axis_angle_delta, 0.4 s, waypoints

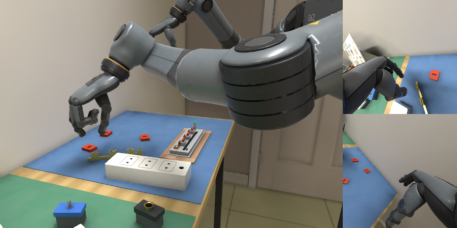R 533 -288 228, 0 0 -100, 100 0 0, 96, tips 17 -13 122, 29 106 123, 6 107 125, -18 107 121. L 653 93 90, 0 0 -100, -86 -51 0, 14, tips 17 -25 123, 25 -68 125, 6 -44 75, -13 -40 67. Base. Camera 425 622 296, 8 -95 -30, -100 -8 -1

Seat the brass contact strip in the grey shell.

right position: 0.0 0.0 0.0
left position: -3.4 -3.0 -3.2; rotation: 0.08 0.75 0.66 0.7; gripper: 1.5; thumb: 0.0 0.0 0.0; index: 0.0 0.0 0.0; middle: 0.0 0.0 0.0; ring: 0.0 0.0 0.0
base: 0.0 0.0 0.0
